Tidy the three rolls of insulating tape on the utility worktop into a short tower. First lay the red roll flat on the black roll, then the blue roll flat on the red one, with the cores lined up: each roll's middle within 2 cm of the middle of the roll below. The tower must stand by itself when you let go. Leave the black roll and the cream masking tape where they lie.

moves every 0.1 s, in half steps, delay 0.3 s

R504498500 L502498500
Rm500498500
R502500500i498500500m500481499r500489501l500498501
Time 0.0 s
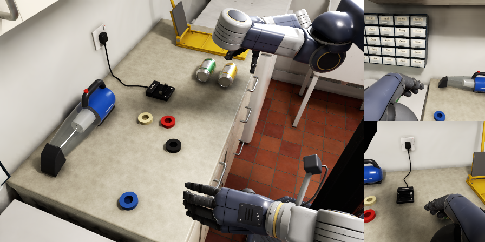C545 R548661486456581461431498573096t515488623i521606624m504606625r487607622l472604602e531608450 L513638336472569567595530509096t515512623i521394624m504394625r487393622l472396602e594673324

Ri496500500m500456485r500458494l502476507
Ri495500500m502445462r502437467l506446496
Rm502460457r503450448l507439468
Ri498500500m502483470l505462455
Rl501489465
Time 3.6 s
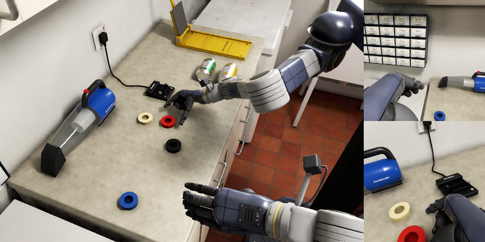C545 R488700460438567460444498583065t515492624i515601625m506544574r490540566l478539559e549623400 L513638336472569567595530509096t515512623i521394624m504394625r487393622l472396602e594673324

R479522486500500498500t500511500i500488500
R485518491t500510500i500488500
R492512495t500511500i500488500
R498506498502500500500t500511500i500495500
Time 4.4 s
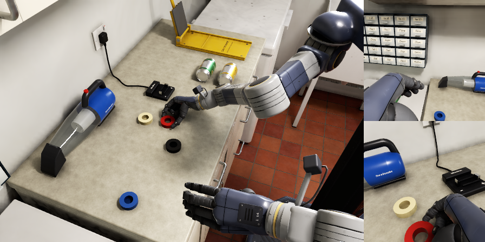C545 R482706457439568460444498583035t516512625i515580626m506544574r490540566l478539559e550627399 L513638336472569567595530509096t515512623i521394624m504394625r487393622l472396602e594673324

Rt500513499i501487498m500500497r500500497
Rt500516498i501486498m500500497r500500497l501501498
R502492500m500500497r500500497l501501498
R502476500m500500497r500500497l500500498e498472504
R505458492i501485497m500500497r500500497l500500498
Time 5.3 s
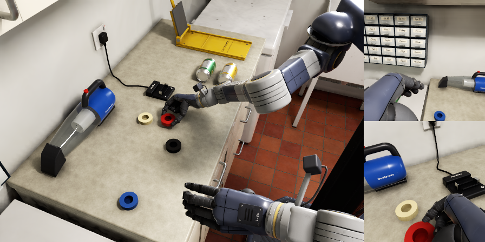C545 R483701456439568460444498583034t515512624i515577625m506544567r490540559l479540554e551622399 L512638336472569567595530509096t515512623i521394624m504394625r487393622l472396602e594673323

R536504421
R528512436m500501498r500501499l500501499
R518514456500502500500 L502500502
R508512475
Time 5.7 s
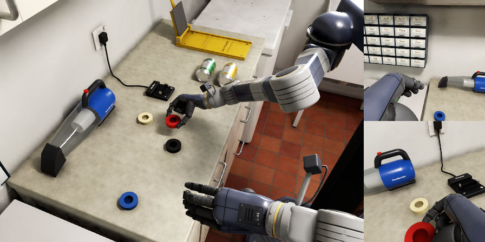C545 R489693443439568460444498583034t515512624i515577625m506544564r490541557l479541552e564613390 L513638336472569567595530509096t515512623i521394624m504394625r487393622l472396602e594673324

R505506490498500500500r499502499
R502500500
hold
hold
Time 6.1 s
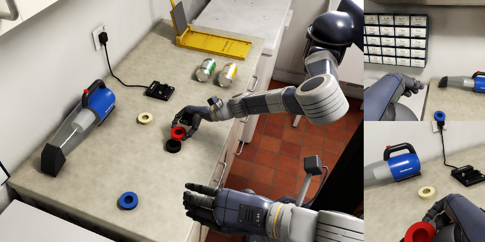C545 R493696433438568461445498584034t515512624i515577625m506545562r490542556l478542551e576616383 L513638336472569567595530509096t515512623i521394624m504394625r487393622l472396602e594673324

R491506489
R480512476
R480518476
R487522485
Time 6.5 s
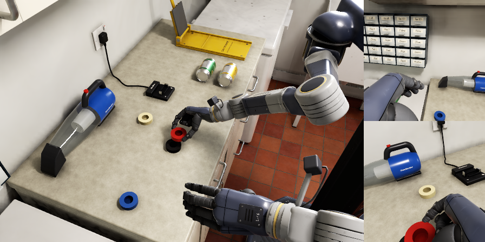C545 R493696432438568460445499583034t515512624i515577625m506545562r490543556l478542551e576616383 L513638336472569567595530509096t515512623i521394624m504394625r487393622l472396602e594673324

R493518493
R498512498
hold
R502502502
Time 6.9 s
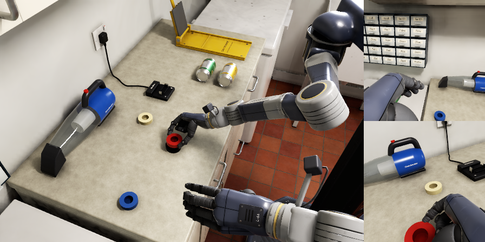C545 R489700428438568460445499583034t515512624i515577625m506545562r490543556l478542551e577620382 L513638336472569567595530509096t515512623i521394624m504394625r487393622l472396602e594673324

R502500502
hold
Rt501511499i501489498
R502498502t500504500i500496500
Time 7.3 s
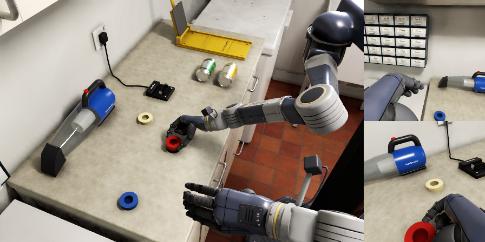C545 R488702427438568460445499583034t515512624i515577625m506545562r490543556l478542551e577622382 L513638336472569567595530509096t515512623i521394624m504394625r487393622l472396602e594673324

R502496502t500499500i500501500
R502494502t500498500i500502500
R502488502t500497500i500503500
R500476500t500496500i500504500
R497466494t500489500i500513500m500499505r500498504l500498504
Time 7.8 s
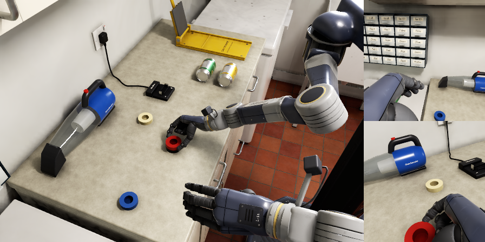C545 R488702427438568460445499583036t515510624i515578626m506545562r490543556l478542551e577622382 L513638336472569567595530509096t515512623i521394624m504394625r487393622l472396602e594673324

R488458477t500483500i500520500m500499506r500499504l500499503
R480458456t500487500m500500506r500498507l501498506
R470468437m500500506r500500504l500500503
R461482422500498502500m500500506r500500503l500500503
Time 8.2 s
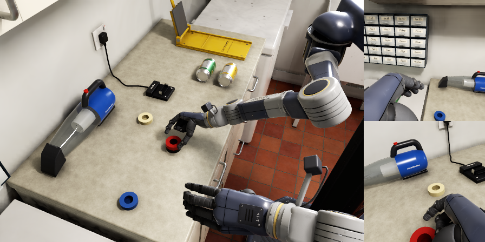C545 R488696426438568460445499584049t515502625i515589626m506544565r490542558l478541553e577617382 L513638336472569567595530509096t515512623i521394624m504394625r487393622l472396602e594673324

R458494418r500500502l500500502
R458502416498500502500r500500502
R460506418r500500502
R459512420500500502500l501500501
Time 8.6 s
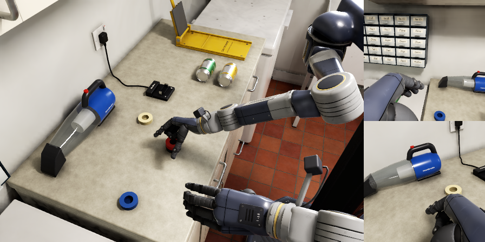C545 R480690411438568460444498583065t515492624i515600626m506544573r490541563l478540557e583613381 L513638336472569567595530509096t515512623i521394624m504394625r487393622l472396602e594673324

R457518420r500499501
R459522422498498502500
R462524432l500499501e485566507
R467526445e481564510
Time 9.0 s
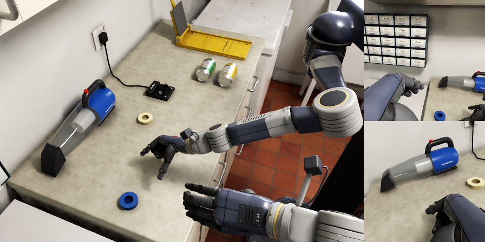C545 R471693392438567460444498583065t515492624i515600626m506544574r490541565l478540559e586622379 L513638336472569567595530509096t515512623i521394624m504394625r487393622l472396602e594673324

R476524460500500502500e479550512
R484518476e483534510
R493510489e489520507
hold
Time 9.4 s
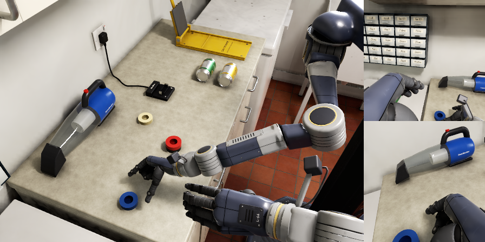C545 R463699378437566459444499583065t515492624i515600626m506544574r490540566l478539560e583636380 L513638336472569567595530509096t515512623i521394624m504394625r487393622l472396602e594673324

hold
hold
R488510495t500508500i500494500
R475520488500498498500t500512500i500490500
R475522488
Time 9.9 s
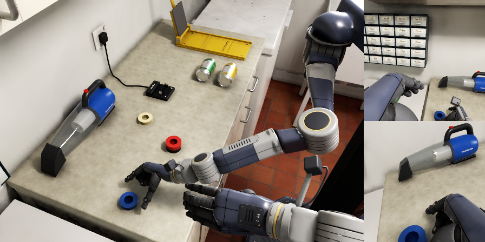C545 R461701375437566459444498583065t515492624i515600626m506544574r490540566l478539560e581640382 L513638336472569567595530509096t515512623i521394624m504394625r487393622l472396602e594673324

R485518493t500510499
R492512497t500512500i500494499
R498506498500500500500t500512500i500490500
Rt500505500i500489500
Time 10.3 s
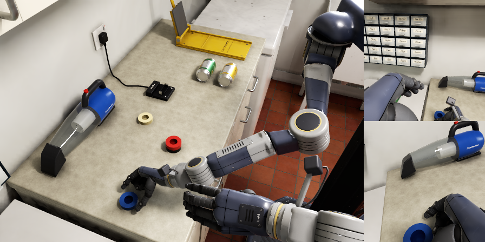C545 R457704373438566458443499582049t515503625i515590626m506544574r490540566l478539560e576644384 L513638336472569567595530509096t515512623i521394624m504394625r487393622l472396602e594673324

Rt500502500i500496500
hold
Rt501508499i501494499m500500498r500500498l501501498
R502496502t501513499i501488499m500500497r500500497
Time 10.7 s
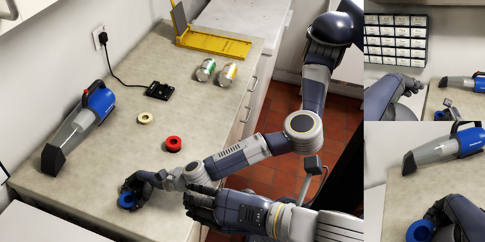C545 R456706372438567459443499582034t515514624i515582626m506544574r490540566l478539560e574646385 L513638336472569567595530509096t515512623i521394624m504394625r487393622l472396602e594673324

R502484504t501514498i501487498m500500497l501501497
R504466504t501515498i501485498m500500497r500500497
R507446509t501515498m500500497r500500497l501500498
R512432519m500500497l500500498
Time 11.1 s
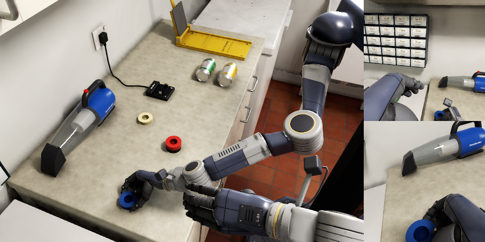C545 R456706372438567459443499582032t515515624i515580625m506544572r490540564l479540558e574646385 L513638336472569567595530509096t515512623i521394624m504394625r487393622l472396602e594673324

R526434541500502500500m500500497r500500497l500500498
R540444562
R551462575m500500497r500501497l500501498
R557480582
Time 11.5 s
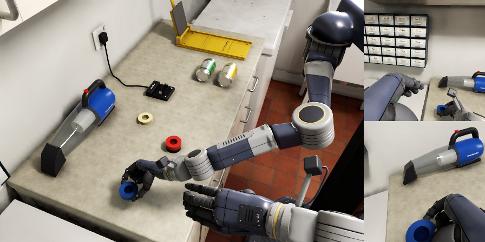C545 R457694375438567459444499583032t515515624i515580625m506544568r490540561l479540555e577636382 L513638336472569567595530509096t515512623i521394624m504394625r487393622l472396602e594673324

R556492584m500500497r500501498l500501498
R554498585
R556502586
R556506584m500501499r500501499l500501499
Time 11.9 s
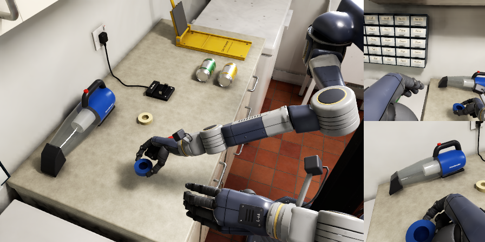C545 R468687391438567459444498583032t515515624i515580625m506544565r490541558l478541553e584621380 L513638336472569567595530509096t515512623i521394624m504394625r487393622l472396602e594673324

R556510584
R554512583500502500500
R549514575e484504504
R542518566e480512502
